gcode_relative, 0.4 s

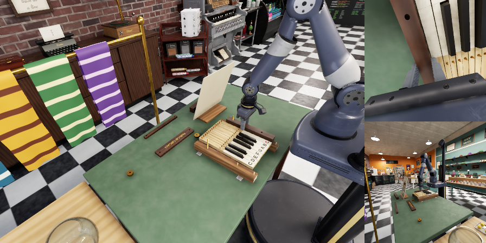R 391 107 70, 0 0 -100, 1 100 0, 29. Base. Camera 85 858 712, 56 -56 -61, -74 -67 -6

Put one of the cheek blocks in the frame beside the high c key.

G91 G1 X0.0 Y0.0 Z0.0 A0.0 B0.0 C0.0 S44.3
